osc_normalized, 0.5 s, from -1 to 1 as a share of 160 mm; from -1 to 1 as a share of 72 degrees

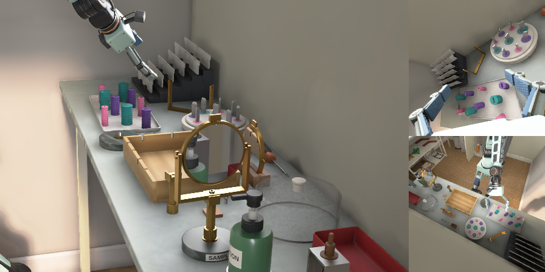R 545 308 202, 61 44 -66, 12 -88 -47, 138. Base. Camera 190 -1550 678, 26 90 -35, 96 -26 3

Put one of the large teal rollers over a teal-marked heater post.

[-0.217, 0.329, -0.037, -0.196, -0.194, 0.374, -1.00, 0.000, 0.000, 0.000]
